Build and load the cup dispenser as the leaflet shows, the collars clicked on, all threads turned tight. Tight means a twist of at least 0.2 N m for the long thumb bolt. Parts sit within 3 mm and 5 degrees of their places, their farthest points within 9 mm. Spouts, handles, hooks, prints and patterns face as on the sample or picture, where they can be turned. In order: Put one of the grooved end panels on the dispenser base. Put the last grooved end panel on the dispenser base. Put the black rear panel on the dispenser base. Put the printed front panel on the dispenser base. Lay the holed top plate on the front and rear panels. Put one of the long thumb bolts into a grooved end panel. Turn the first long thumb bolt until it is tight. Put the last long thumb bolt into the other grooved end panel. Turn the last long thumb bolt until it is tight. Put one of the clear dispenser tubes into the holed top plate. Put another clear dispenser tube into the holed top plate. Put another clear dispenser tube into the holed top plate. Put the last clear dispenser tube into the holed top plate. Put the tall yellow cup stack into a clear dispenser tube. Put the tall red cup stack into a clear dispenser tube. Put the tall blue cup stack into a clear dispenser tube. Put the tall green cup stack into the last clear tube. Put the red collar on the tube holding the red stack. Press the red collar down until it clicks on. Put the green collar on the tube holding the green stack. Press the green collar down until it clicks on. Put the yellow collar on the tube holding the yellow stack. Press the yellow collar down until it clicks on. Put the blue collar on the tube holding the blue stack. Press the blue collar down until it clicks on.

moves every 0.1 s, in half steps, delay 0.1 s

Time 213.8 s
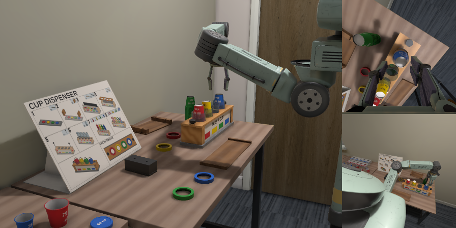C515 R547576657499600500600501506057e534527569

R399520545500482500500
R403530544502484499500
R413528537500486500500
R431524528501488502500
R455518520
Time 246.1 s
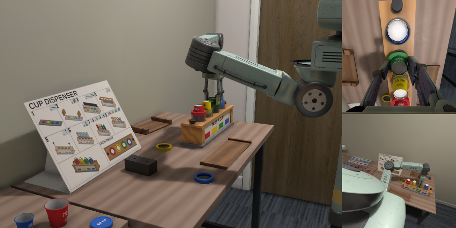C515 R542589639500600500587500450046e525531550

R477424472
R449438448
R427472424
R416500413
R415514411
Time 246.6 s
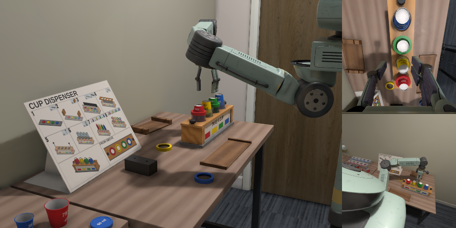C515 R531575626500600500587500450069e524528535

R411516409
R414516410
R414516410
R415516411
R415522411498500501500
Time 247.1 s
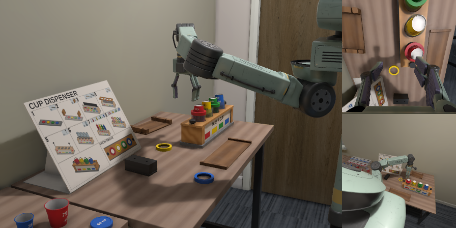C515 R508579602500600501587500450078e524533512

R422544421
R438570436
R459598458
R481610481
R495604496
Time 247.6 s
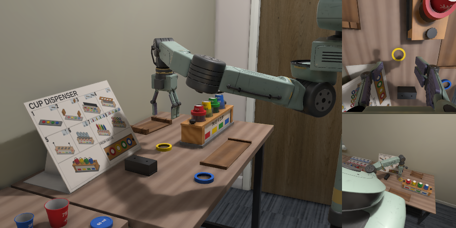C515 R491597585500600500587500450078e523544501

R500582500
R500556500
R500532500
R501516502
hold
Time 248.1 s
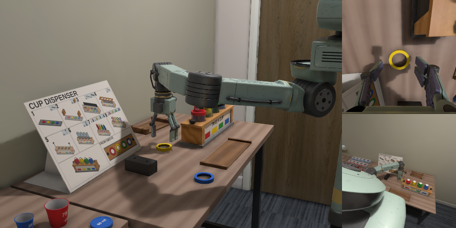C515 R491613585500600500587500450078e523551501

R500500500
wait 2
R499508498
R500518497
R500528497
R500532497
